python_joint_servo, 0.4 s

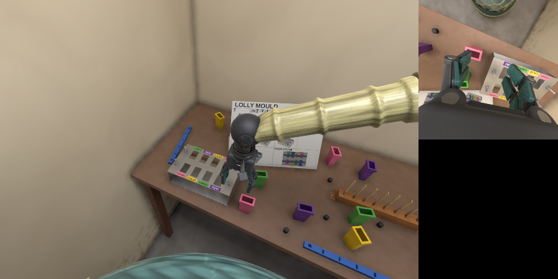R joints 110 19 65 123 97 64 -81, 518 82 200, 0 1 -100, 1 100 1, 75. Torso joints 728. Base. Camera 126 29 779, 66 26 -71, 37 -93 0
arm.servo_j([1.917, 0.326, 1.136, 2.148, 1.688, 1.124, -1.410])
arm.gripper.move(0.075)
torso.move(0.728)
base.move(0.000, 0.000, 0.000)

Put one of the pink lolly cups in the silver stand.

arm.servo_j([1.874, 0.390, 1.049, 2.172, 1.588, 1.079, -1.432])
arm.gripper.move(0.074)
